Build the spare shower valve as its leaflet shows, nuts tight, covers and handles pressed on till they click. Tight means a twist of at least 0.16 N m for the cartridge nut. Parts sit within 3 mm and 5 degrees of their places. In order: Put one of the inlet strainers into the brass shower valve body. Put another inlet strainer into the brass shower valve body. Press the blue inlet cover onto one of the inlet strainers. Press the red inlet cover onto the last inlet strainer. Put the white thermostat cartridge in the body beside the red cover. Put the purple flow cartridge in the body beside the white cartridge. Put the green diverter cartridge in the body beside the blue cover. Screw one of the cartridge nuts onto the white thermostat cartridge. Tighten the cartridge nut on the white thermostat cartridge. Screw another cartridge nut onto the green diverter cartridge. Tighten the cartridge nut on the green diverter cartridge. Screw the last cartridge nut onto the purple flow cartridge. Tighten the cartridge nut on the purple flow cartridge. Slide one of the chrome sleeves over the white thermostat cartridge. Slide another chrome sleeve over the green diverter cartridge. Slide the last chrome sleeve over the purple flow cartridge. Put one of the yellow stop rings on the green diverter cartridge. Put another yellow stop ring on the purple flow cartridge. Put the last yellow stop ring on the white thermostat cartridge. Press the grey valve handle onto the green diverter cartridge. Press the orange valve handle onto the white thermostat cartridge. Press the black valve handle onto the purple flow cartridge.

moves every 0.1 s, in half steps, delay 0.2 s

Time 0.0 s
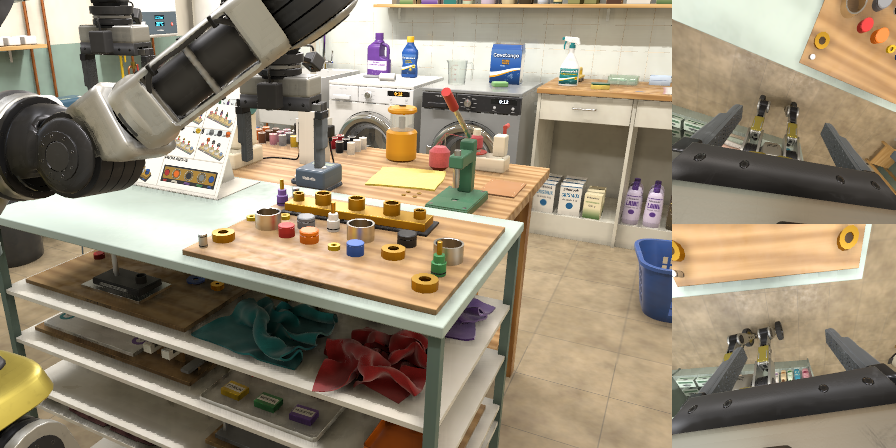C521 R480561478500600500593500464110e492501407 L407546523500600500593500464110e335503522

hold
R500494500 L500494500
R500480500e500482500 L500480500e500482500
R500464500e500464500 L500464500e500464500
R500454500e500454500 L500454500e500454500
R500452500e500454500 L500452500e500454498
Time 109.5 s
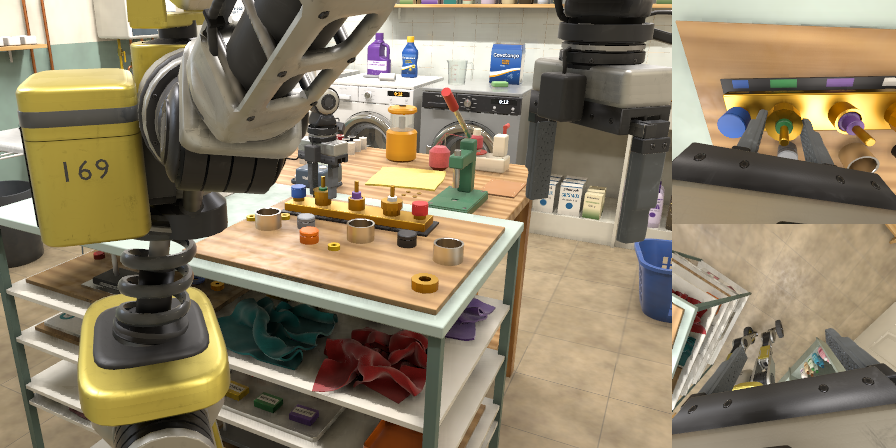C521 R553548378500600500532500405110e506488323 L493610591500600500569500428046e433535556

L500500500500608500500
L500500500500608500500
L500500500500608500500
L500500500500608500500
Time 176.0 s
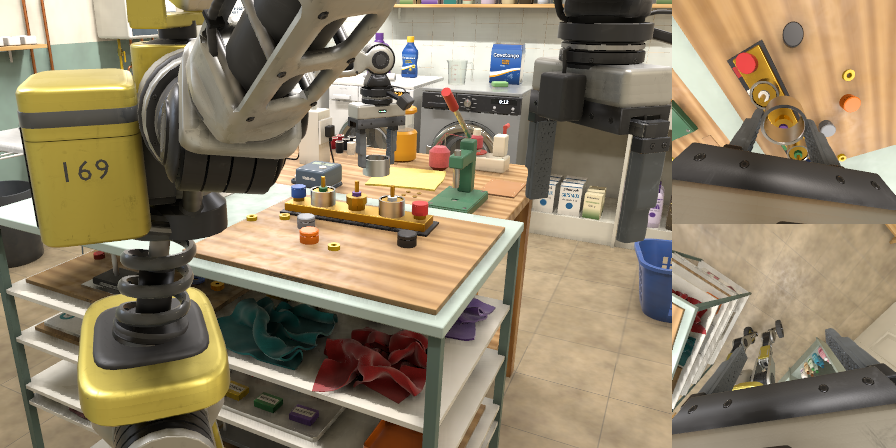C521 R552548378500600500532500405110e506488323 L520586571500600500409500459057e451536556

L474526536
L488528518
L496518506
L500506502
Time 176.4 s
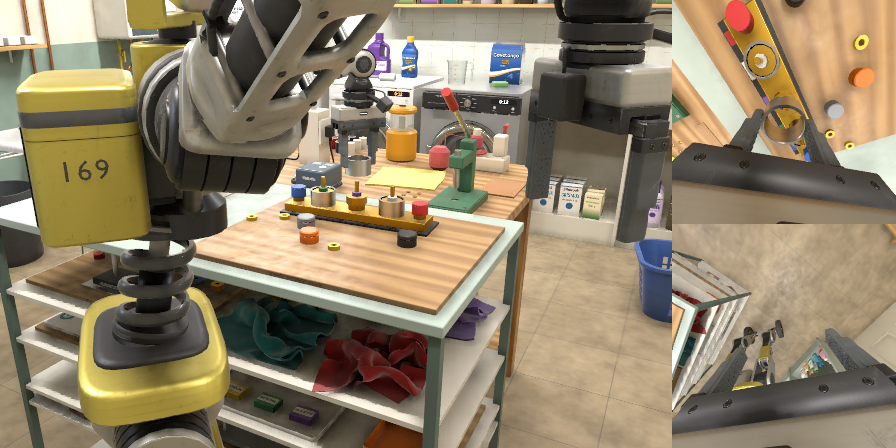C521 R552548378500600500532500405110e506488323 L512590582500600500409500459057e445536556

L500500500
hold
L500502500
L500518500
L498536498
L498546498
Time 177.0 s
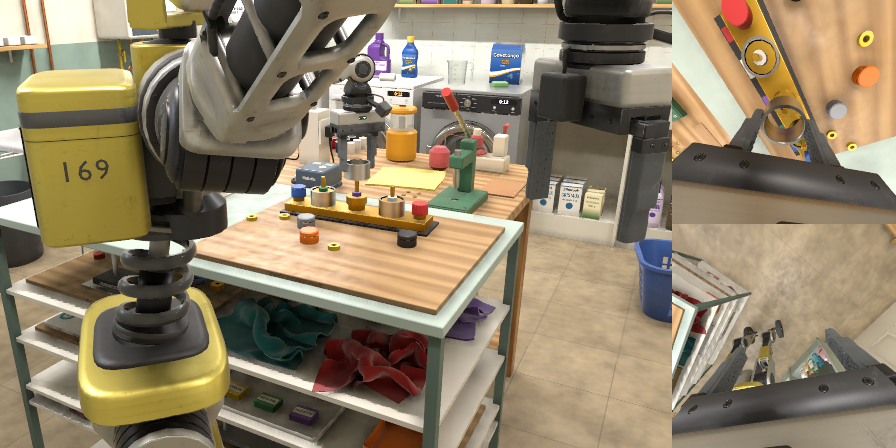C521 R553548378500600500532500405110e506488323 L512591582500600500409500459057e445537556

L500542500
L500532500
L500522500
L500518500
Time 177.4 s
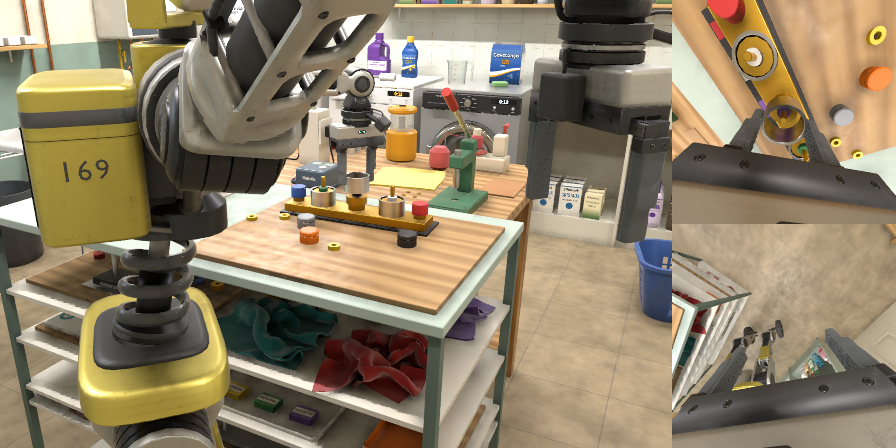C521 R552548378500600500532500405110e506488323 L512600582500600500409500459057e445539556

L500520500
L500522500
L502520500
L500518500
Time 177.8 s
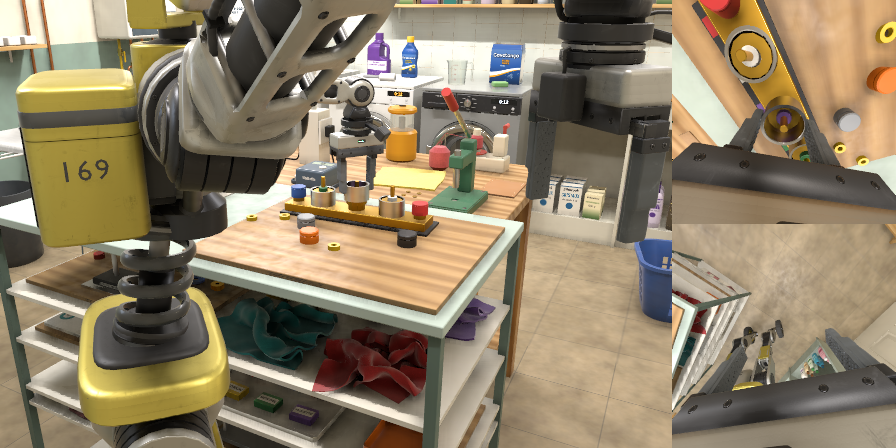C521 R553548378500600500532500405110e506488323 L512605582500600500409500459057e445540556

L498518500
L500514500
L502510500
hold
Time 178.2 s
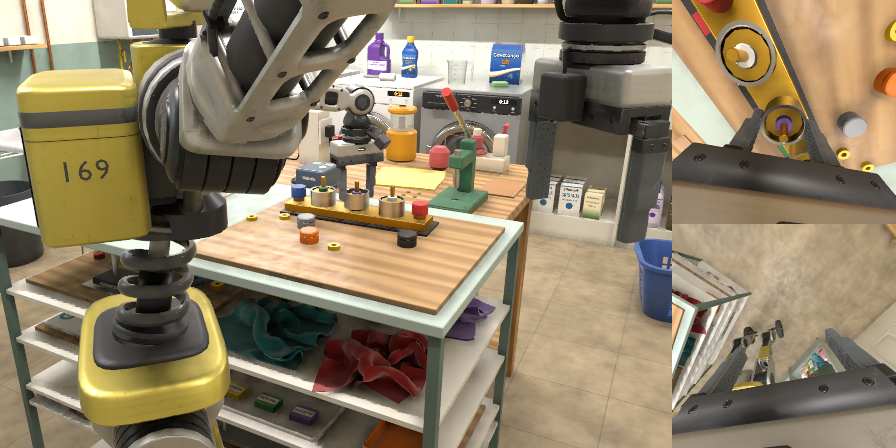C521 R553548378500600500532500405110e506488323 L512609582500600500409500459057e446542556

hold
hold
L500502500500500500514
L500502500500500500512
hold
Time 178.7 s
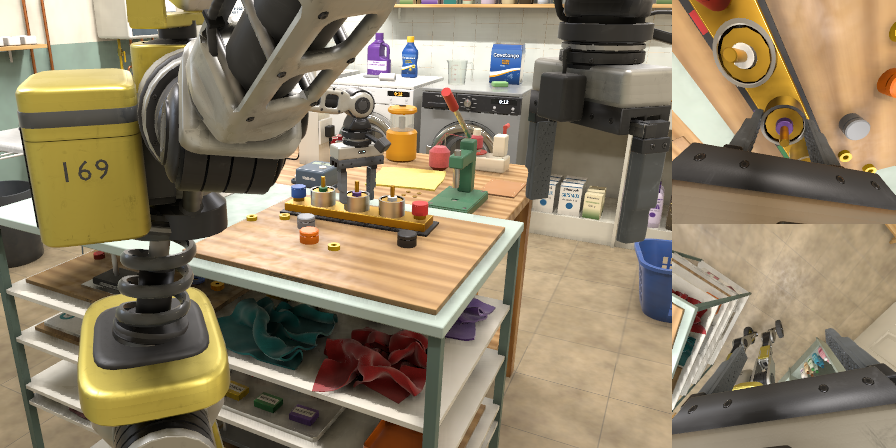C521 R552548378500600500532500405110e506488323 L512610582500600500409500459057e446542555

hold
L500488500
L500468500
L494444500500492500500
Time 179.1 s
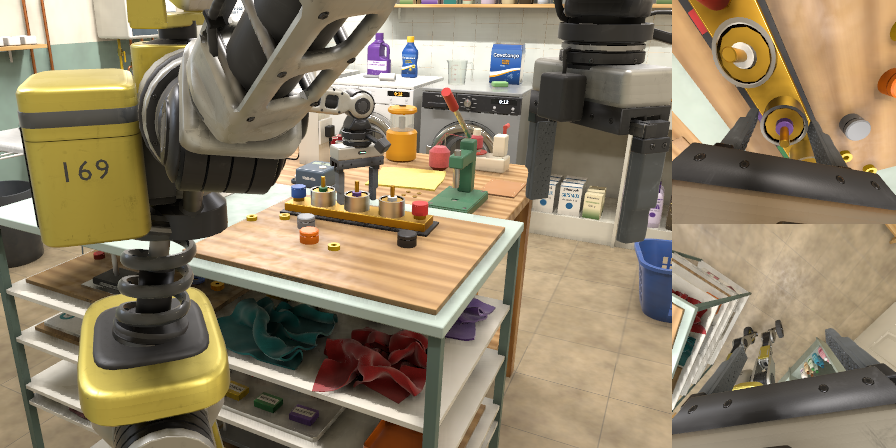C521 R553548378500600500532500405110e506488323 L512610582500600500409500459069e446542555

L486424500500480500500
L464428502498456500500
L436452502498426500500
L420476504500406500500
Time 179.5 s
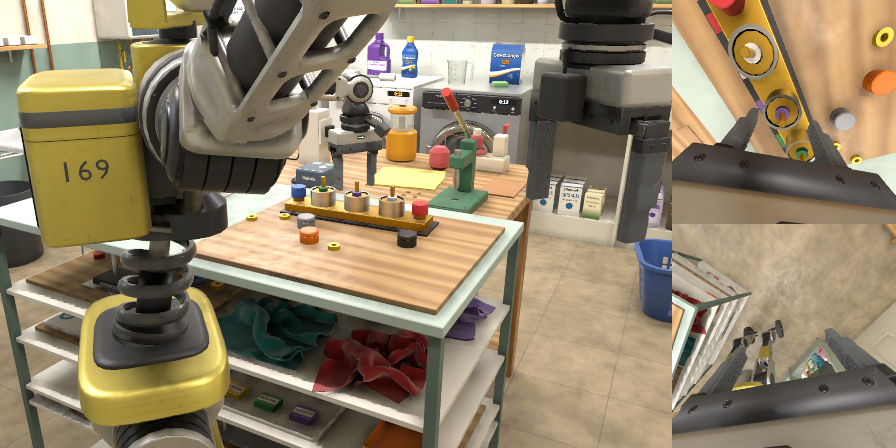C521 R553548378500600500532500405110e506488323 L511599582500600500412500453069e443539556

L418490502500398500500
L422498502498396500500
L424504502498398502500
L424512502498398502500
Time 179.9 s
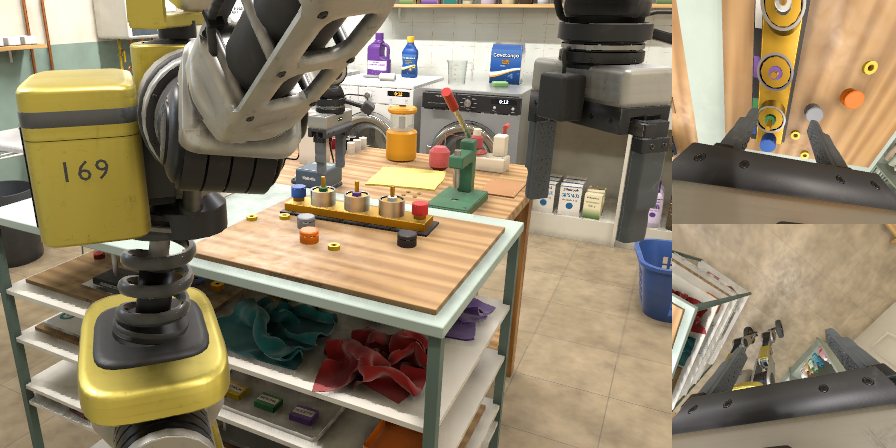C521 R552548378500600500532500405110e506488323 L496592583500600501457501410069e429533556

L426520502500400500500
L434530502500408500500
L448538502498420500500e468488488
L466542502498436500500e482496492
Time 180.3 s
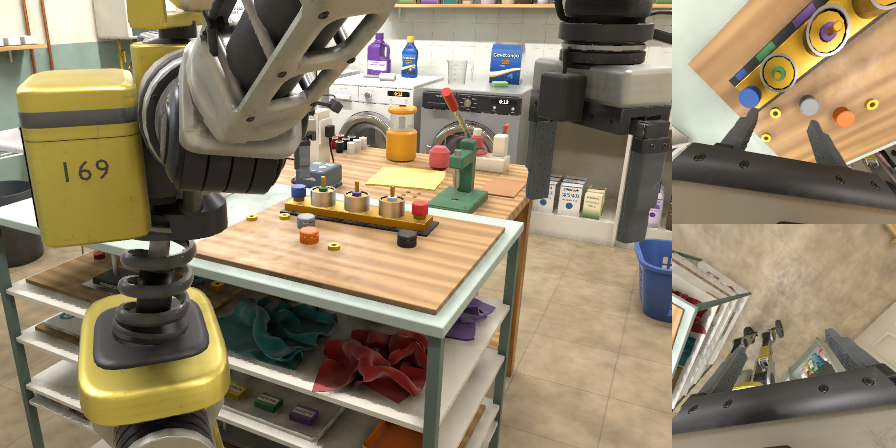C521 R553548378500600500532500405110e506488323 L479595583500600500530500405069e416527552

L482536502500454500500e494502498
L492526500500472502500
L498512500500488500500
hold
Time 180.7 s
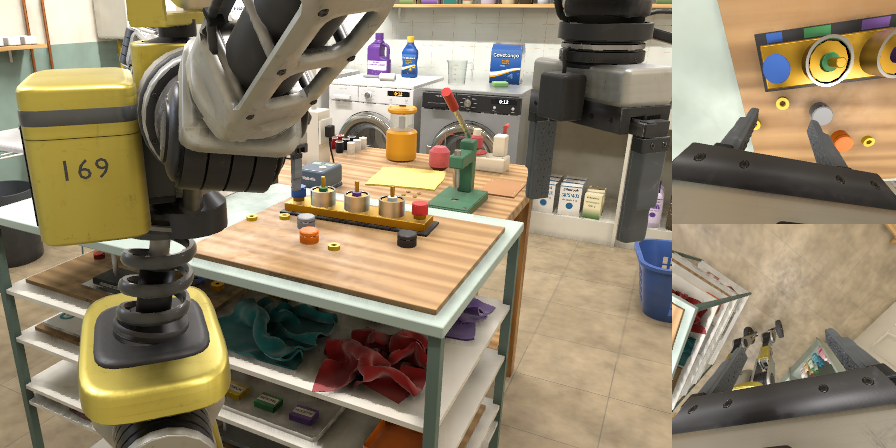C521 R553548378500600500532500405110e506488323 L471603584500600500571500430069e411525551

hold
hold
L502520500500500500474
L502542500
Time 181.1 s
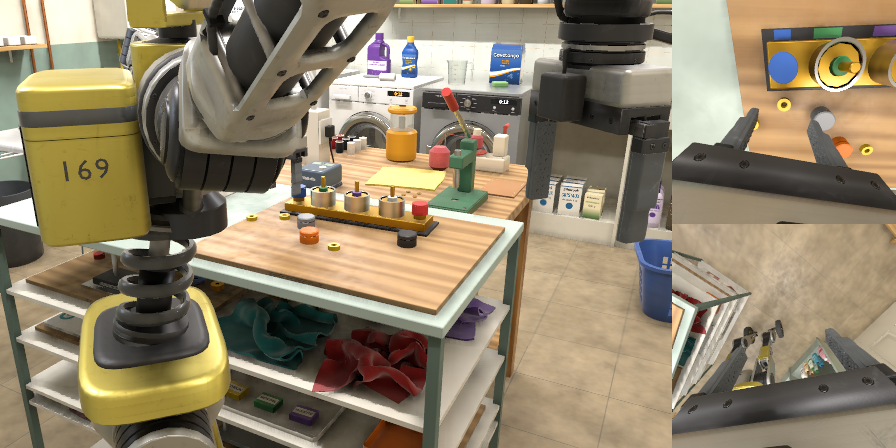C521 R552548378500600500532500405110e506488323 L471604584500600500575500434069e411526551

L500558500
L500560500
L500552498
L500538500
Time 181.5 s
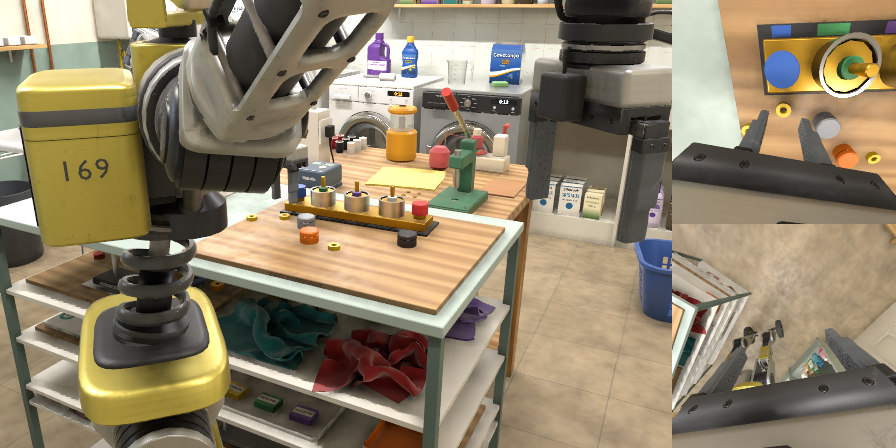C521 R553548378500600500532500405110e506488323 L471612584500600500575500434043e414527552

L500520500
hold
hold
hold
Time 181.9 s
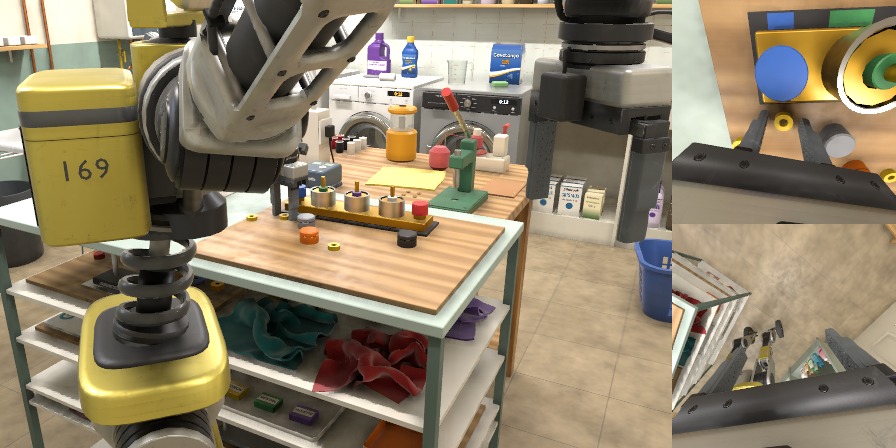C521 R553548378500600500532500405110e506488323 L471620584500600500575500434043e417529553

L500500500500500500460
L500500500500500500460
L500500500500500500460
hold
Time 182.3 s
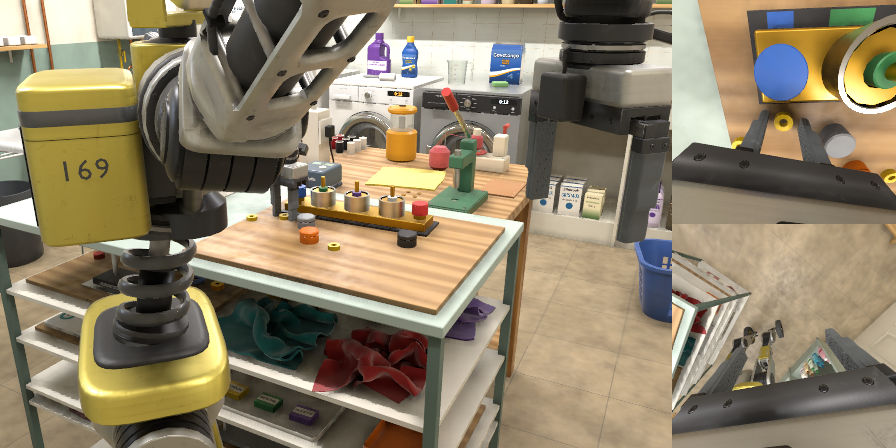C521 R553548378500600500532500405110e506488323 L471620584500600500575500434026e417529553

L500496500
L500480500
L502458502
L508432504
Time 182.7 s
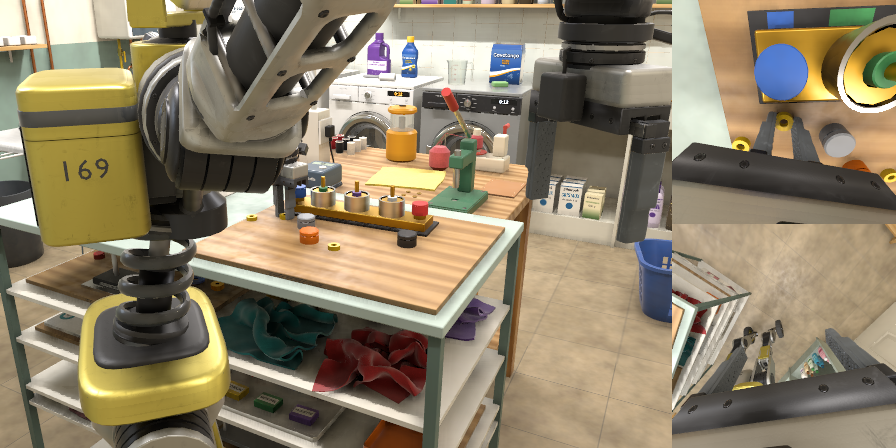C521 R553548378500600500532500405110e506488323 L471620584500600500575500434022e417529553

L518414506
L534410512
L550416518
L564428522
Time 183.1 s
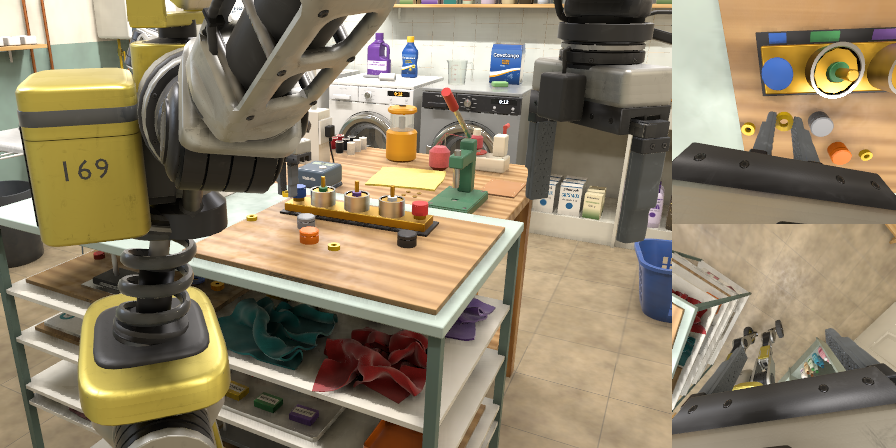C521 R552548378500600500532500405110e506488323 L474604585500600500575500434022e414527552

L570442524
L564474522
L552506520
L532526512
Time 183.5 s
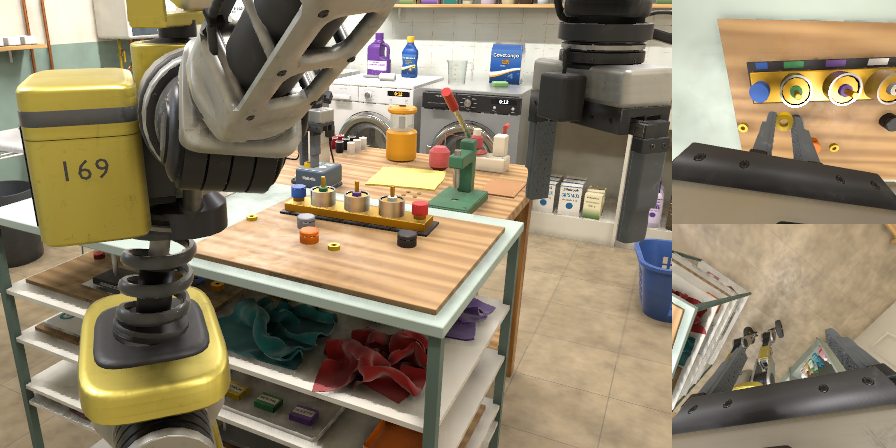C521 R553548378500600500532500405110e506488323 L487590589500600499575499434022e422530554

L514530506
L502520502
hold
hold
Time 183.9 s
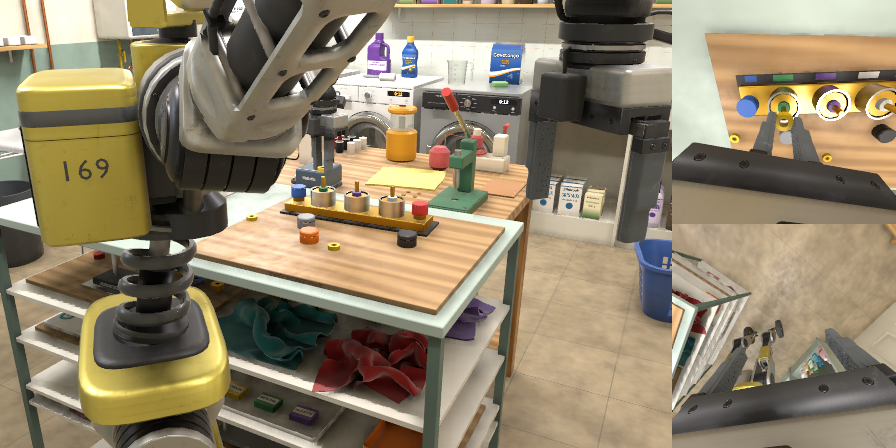C521 R553548378500600500532500405110e506488323 L493595591500600499575500434022e431534556

hold
L500506498
L500510498
L500514500
L500516500
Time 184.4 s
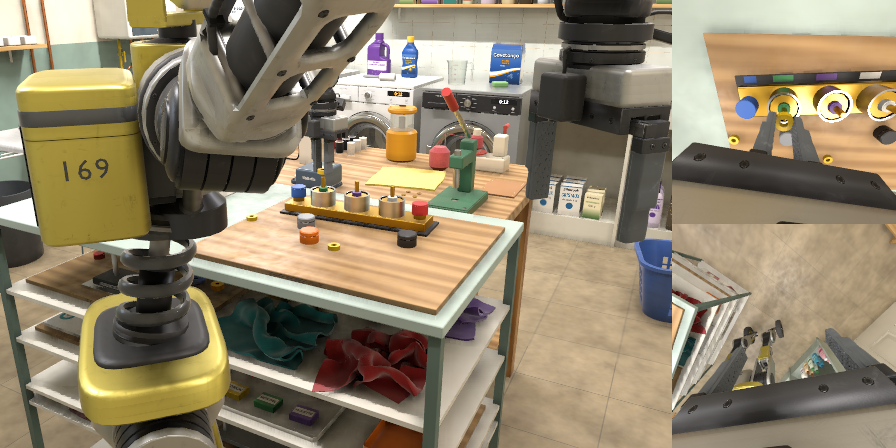C521 R553548378500600500532500405110e506488323 L493596591500600500575500434022e431534556

L500520500
L500522500
L500522500
L500522500
